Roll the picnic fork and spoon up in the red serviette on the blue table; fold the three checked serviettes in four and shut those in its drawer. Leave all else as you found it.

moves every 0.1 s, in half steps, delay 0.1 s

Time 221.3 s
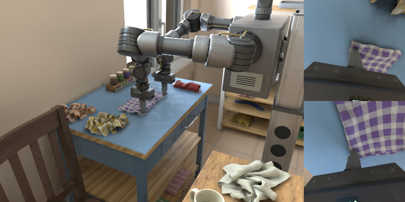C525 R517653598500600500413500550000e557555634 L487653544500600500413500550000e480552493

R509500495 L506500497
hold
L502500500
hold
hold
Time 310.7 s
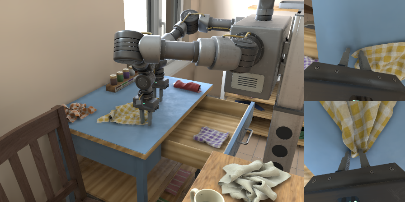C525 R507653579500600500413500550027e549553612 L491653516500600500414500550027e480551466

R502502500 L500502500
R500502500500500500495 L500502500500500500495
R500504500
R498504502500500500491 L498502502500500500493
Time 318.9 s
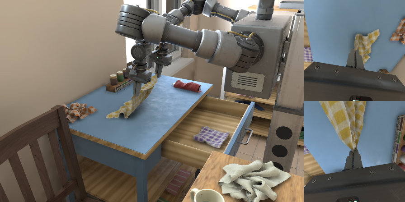C525 R507621593485598509415483549003e560528624 L479622533485599508415483549002e483530472

R487428534508500513500 L473426537508500515500
R485426535508500513500 L473426535506500513500
R483426533508500513500 L475426534506500513500
R483424533508500513500 L475426536508500513500e520456511
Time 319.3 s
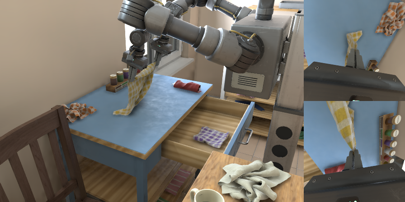C525 R505608599477596514417473548003e566518626 L474608540477596513417474548002e486522474

R483424533508500513500 L473426535508500515500
R483426533508500513500e531456501 L473426535508500515500e522456513
R481426533508500513500e528460500 L471426535508500513500e531450515
R467428537506500511500e521470495 L461426536506500511500e529456520
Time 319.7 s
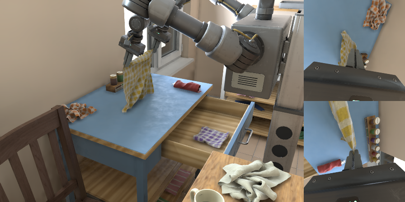C525 R501589607467592520420461546003e572509627 L467590549467592519420462547002e491513477

R452430540506500511500e510478486 L449428536506500511500e522470523
R442430541506500511500 L439432538506500511500e516478524
R445436539505500509500 L440438534506500511500
R467460525 L465462520
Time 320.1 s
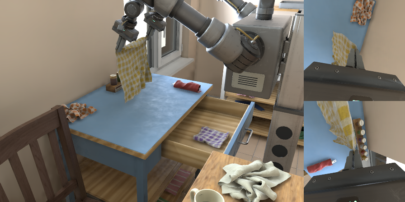C525 R491574615459588523423453544003e574503624 L457574557460588523424453545002e496505481

R491486509503500504500 L491486505
L502498500
hold
hold
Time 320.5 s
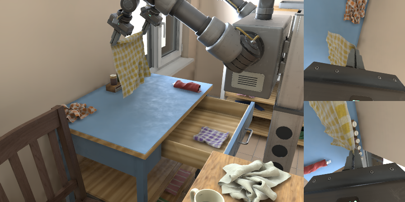C525 R487569619456586525425450543003e574502623 L453569560457587525425450544002e497504483

hold
L500502500
hold
hold
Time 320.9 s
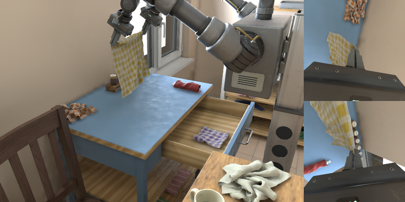C525 R487569619456586525425450543003e574502623 L453570560457587525425450544002e497504484

hold
hold
hold
hold
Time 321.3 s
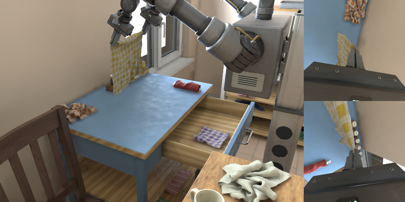C525 R487569619456586525425450543003e574502623 L453570560457587525425451544002e497504484

hold
hold
hold
hold
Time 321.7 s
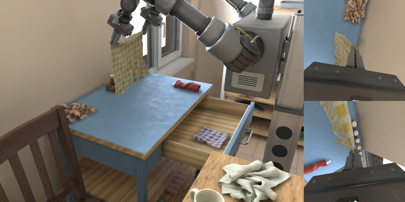C525 R487569619456586525425450543003e574502623 L453570560457587525425451544002e497504484

hold
hold
hold
hold
